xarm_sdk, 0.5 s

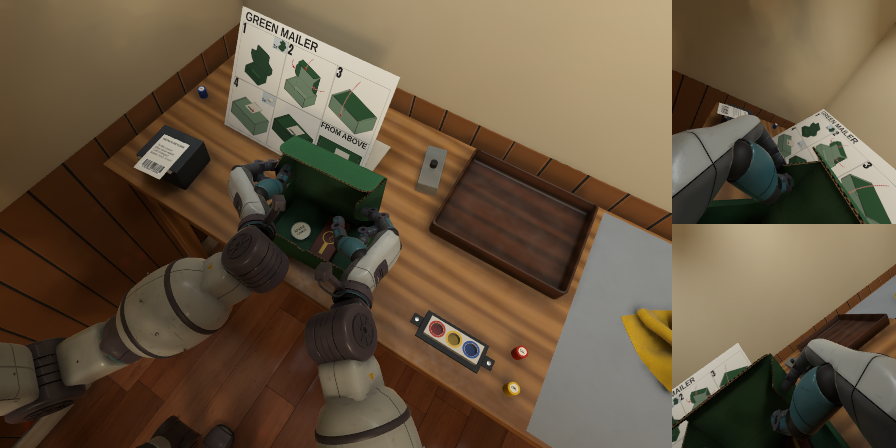R 608 -45 174, 52 75 -41, 82 -57 1, 19, tips 21 31 153, 22 86 154, 9 54 92. L 624 145 170, 91 2 -42, 2 -100 0, 0, tips 23 -48 153, 25 -65 154, 9 -56 78. Camera 264 -209 832, 42 25 -87, 55 -83 3
right.set_servo_cartesian([608.1, -45.2, 173.6, 179.2, -65.6, 56.3])
right.set_gripper_position(136)
right.move_thumb(21.2, 30.9, 153.5)
right.move_index(22.4, 86.4, 154.4)
right.move_middle(8.9, 54.4, 92.2)
left.set_servo_cartesian([623.9, 145.1, 170.1, 179.8, -64.9, 1.2])
left.set_gripper_position(0)
left.move_thumb(23.0, -48.2, 152.5)
left.move_index(24.9, -65.4, 154.5)
left.move_middle(8.7, -55.6, 78.3)

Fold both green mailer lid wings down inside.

right.set_servo_cartesian([608.6, -47.1, 173.7, 179.2, -65.6, 58.7])
right.set_gripper_position(134)
right.move_thumb(21.6, 31.0, 153.1)
right.move_index(22.4, 85.9, 154.3)
right.move_middle(8.9, 54.5, 92.4)
left.set_servo_cartesian([623.7, 139.1, 170.2, 180.6, -64.8, 8.3])
left.move_thumb(26.7, -67.5, 145.2)
left.move_index(29.7, -42.7, 144.1)
left.move_middle(8.7, -55.6, 78.2)
